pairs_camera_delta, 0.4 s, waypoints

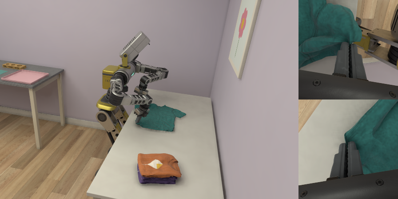R -90 166 1830, -37 79 49, 68 -13 72, 3. L -98 10 2082, -31 83 47, -89 -43 17, 2. Base. Camera 1735, 8 -91 -41

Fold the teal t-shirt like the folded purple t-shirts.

R: position x=+4 y=-3 z=-1 rotation rx=+1.3 ry=-3.4 rz=-0.9 grip=-1 | L: position x=+7 y=-9 z=-5 grip=-1 | base forward=+0 left=+0 turn_left=+0.0
